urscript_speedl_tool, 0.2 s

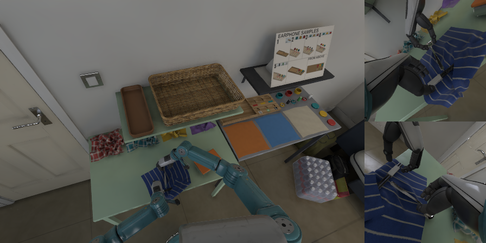R -37 1048 399, 0 100 0, -99 0 -17, 22, tips 15 28 125, 21 65 126, 4 66 125. L -68 1058 265, -1 100 3, 33 3 -94, 35, tips 15 -22 125, 21 -72 126, 4 -72 125. Base. Camera 1095, 5 81 58, 100 -6 0

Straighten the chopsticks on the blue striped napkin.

speedl(in_tool([0.000, 0.000, 0.000, 0.00, 0.00, 0.00]), a=5) # right
rq_move(195) # right
set_thumb([0.000, 0.000, 0.000]) # right
set_index([0.000, 0.000, 0.000]) # right
set_middle([0.000, 0.000, 0.000]) # right
speedl(in_tool([0.001, -0.003, 0.002, 0.00, 0.00, 0.00]), a=5) # left
rq_move(166) # left
set_thumb([-0.001, -0.006, 0.000]) # left
set_index([0.000, 0.005, 0.000]) # left
set_middle([0.000, 0.000, 0.000]) # left
set_base([0.000, 0.000, 0.00])
